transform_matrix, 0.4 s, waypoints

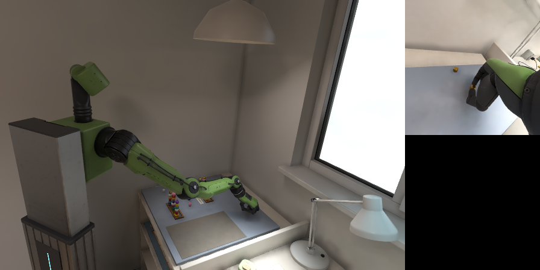R 534 -621 793, 14 -1 -99, 14 -99 3, 3, tips 18 33 106, 18 58 108, 6 44 68, -10 40 60. Base. Camera -619 -779 1624, 87 35 -33, 40 -92 7
matrix: 0.980 0.139 0.140 0.534 0.142 -0.990 -0.009 -0.621 0.138 0.029 -0.990 0.793; gripper: 0.003; thumb: 0.018 0.033 0.106; index: 0.018 0.058 0.108; middle: 0.006 0.044 0.068; ring: -0.010 0.040 0.060
base: 0.000 0.000 0.000

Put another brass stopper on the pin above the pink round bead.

matrix: 0.980 0.138 0.140 0.535 0.141 -0.990 -0.008 -0.620 0.138 0.028 -0.990 0.797; gripper: 0.001; thumb: 0.018 0.036 0.105; index: 0.019 0.054 0.106; middle: 0.006 0.044 0.067; ring: -0.010 0.042 0.059
